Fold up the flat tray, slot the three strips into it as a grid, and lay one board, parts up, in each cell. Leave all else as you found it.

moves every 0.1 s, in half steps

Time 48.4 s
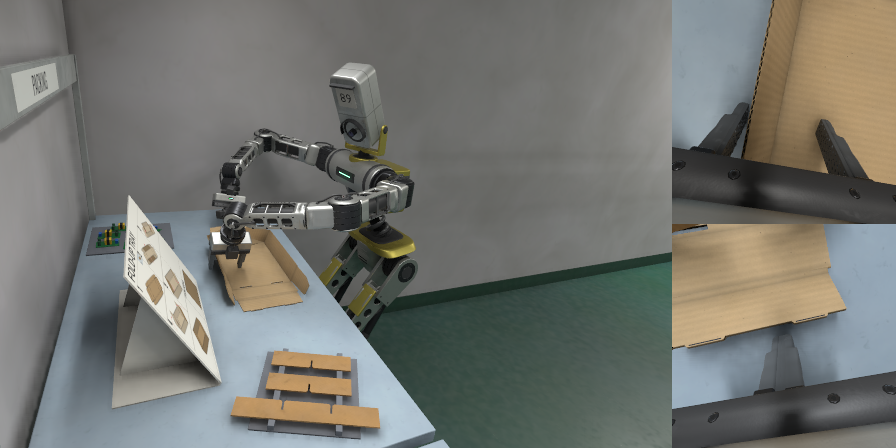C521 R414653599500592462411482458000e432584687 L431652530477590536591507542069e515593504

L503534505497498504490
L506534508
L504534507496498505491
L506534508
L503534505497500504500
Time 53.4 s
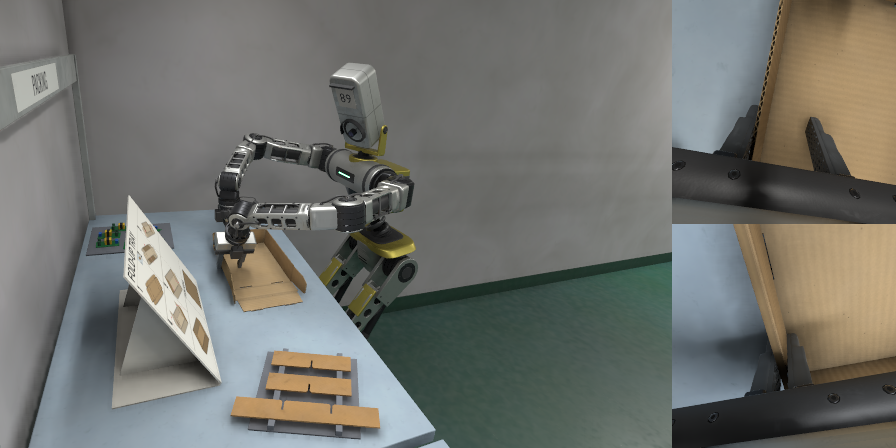C521 R424652569500600500543500410008e430582639 L433652531475590536590508542051e517592503

R496492502
hold
hold
R496494502 L500512504
R498498501e500494504 L500480504e504480498
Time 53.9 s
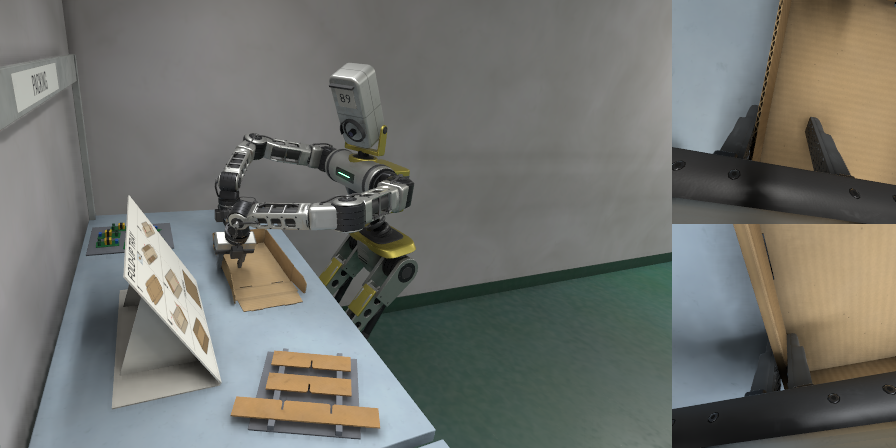C521 R424652569500600500543500410008e430582639 L433652531476590536591507542051e517592503

R498500501 L500442504e505462497
R500500500 L501414502
L517430516496498505500
L542458541489498506460
L555482566483496507460
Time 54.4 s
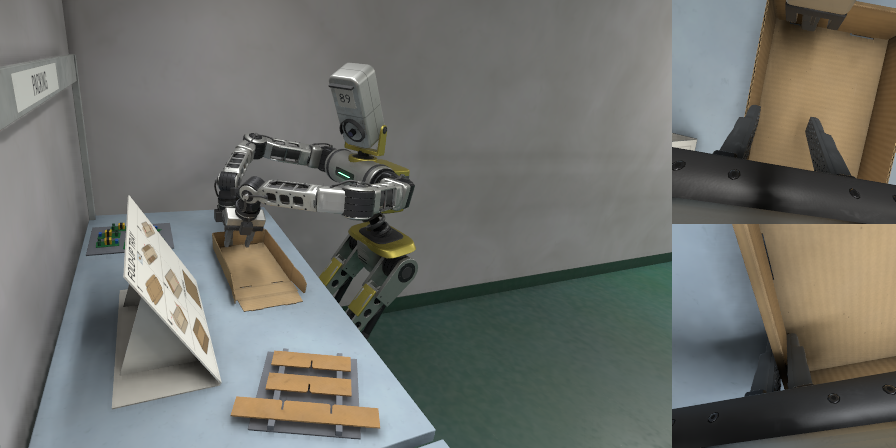C521 R424652569500600500543500410008e430581639 L438636536473591531590512542051e522582500

L548494583481496508460e515460499
L540500592484498508478e495458512
L534502598484498508500e474458527
L514504599483496507500e449460545
L488504597483496507500e428466565
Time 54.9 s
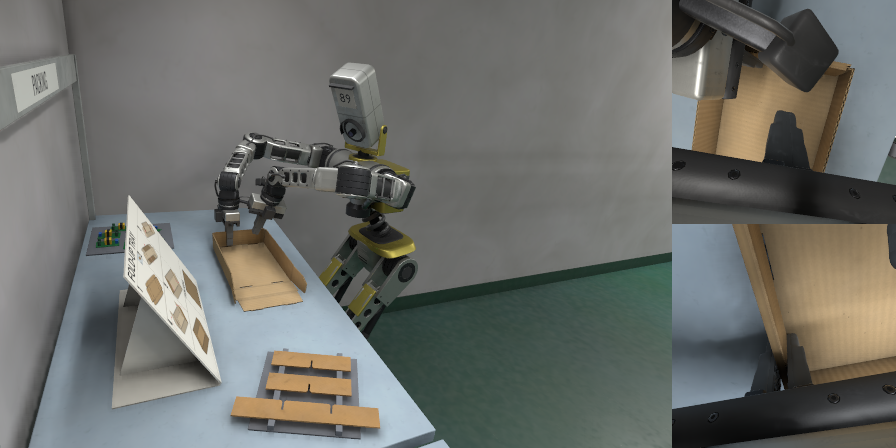C521 R424652569500600500543500410008e430581639 L446636564464593512586528542000e518570506

L474512584483496507500
L471524565488498507500
L479530541493498504500
L488532515
R502504499 L492534506
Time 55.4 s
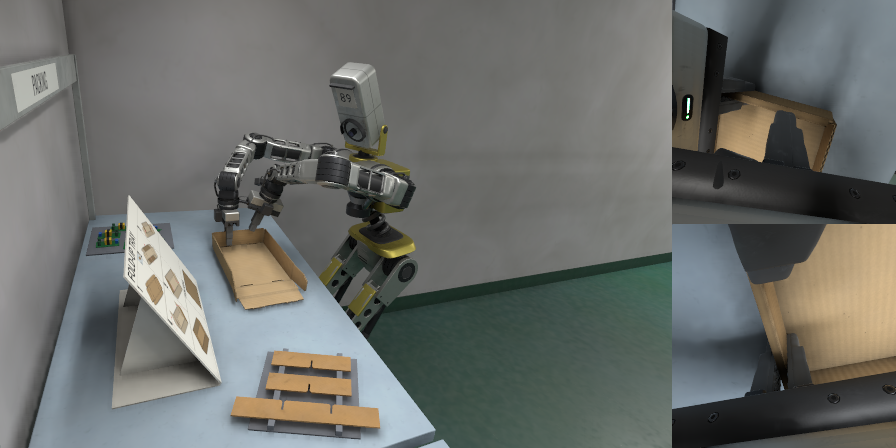C521 R423652569500600499544499410008e430581639 L441640576460592503584535541000e505568519

R503512496 L493542504
R503520496 L492544502
R503528496 L492544502
R504532498
hold
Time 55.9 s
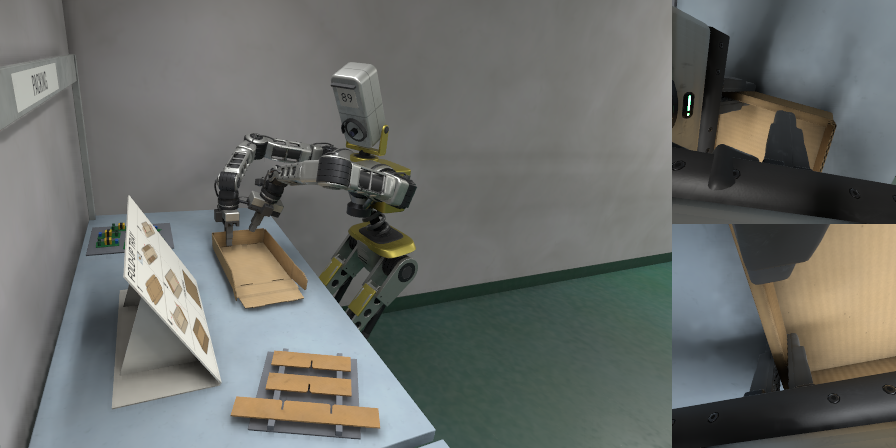C521 R423652569500600498543499410009e430582640 L441640576459591504584536541000e504569518

hold
hold
hold
hold
hold
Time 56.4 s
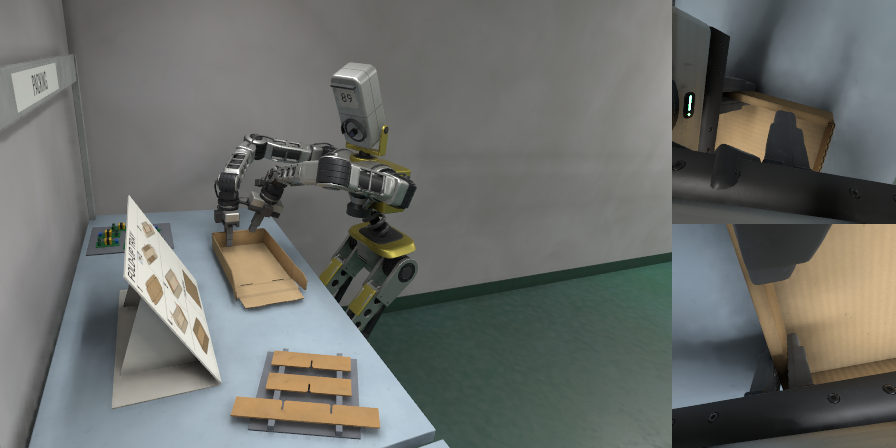C521 R423653569500600498543499410009e430583640 L441641575459591504584536541000e504570518

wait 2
R504516498
R504508498504500500515
R504504498 L493532504
R501498497 L496524500
R499480498 L502498495
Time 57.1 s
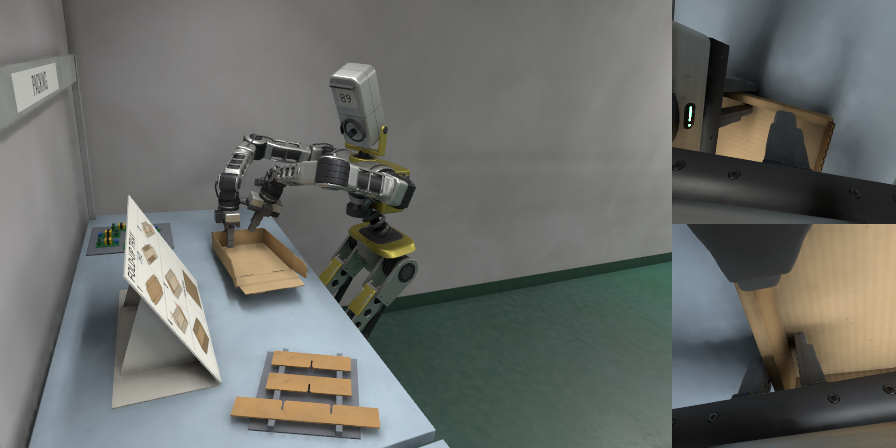C521 R424653569500600500544500410024e430582639 L441641577459591505584535541000e504570519

R497456499 L505474488500500496500e512480496
R498438501 L505468459504502498500
R500432500 L508478421508502498500
R500448500e505470502 L510488400512502496500
R500464500e505476502 L512490394512502496500
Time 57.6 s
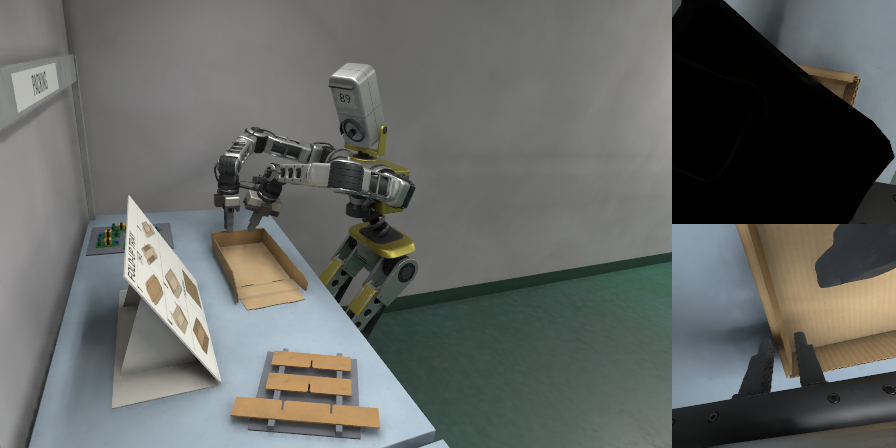C521 R424638569500600500544500410024e431575640 L443635561462592510586531542000e515570508

R500480500 L512488394511502499500
L509488393511502499500
L510490395510502497500e558522465
L510490395510502497500e551518473
L512490394510504497500e545520478
